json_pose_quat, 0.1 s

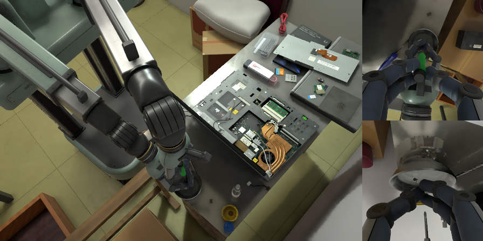R 681 -124 36, 70 10 -71, -15 99 -1, 0, tips 0 -6 145, 12 4 145, -12 4 146. L 672 -122 178, 2 -1 -100, 23 -97 1, 6, tips 0 11 145, 12 -11 146, -12 -13 146. Camera 864 -259 828, -36 32 -87, 78 62 -10
{"right": {"position": [0.681, -0.124, 0.036], "rotation": [0.383, -0.070, 0.921, 0.025], "gripper": 0.000, "thumb": [0.000, -0.006, 0.145], "index": [0.012, 0.004, 0.145], "middle": [-0.012, 0.004, 0.146]}, "left": {"position": [0.672, -0.122, 0.178], "rotation": [0.005, 0.993, 0.115, 0.009], "gripper": 0.006, "thumb": [0.000, 0.011, 0.145], "index": [0.012, -0.011, 0.146], "middle": [-0.012, -0.013, 0.146]}}

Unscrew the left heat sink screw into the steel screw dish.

{"right": {"gripper": 0.011, "thumb": [0.000, -0.017, 0.145], "index": [0.012, 0.016, 0.146], "middle": [-0.012, 0.016, 0.146]}, "left": {"position": [0.672, -0.122, 0.194], "rotation": [0.007, 0.994, 0.110, 0.012], "gripper": 0.000, "thumb": [0.000, -0.003, 0.139], "index": [0.012, -0.001, 0.142], "middle": [-0.012, 0.000, 0.141]}}
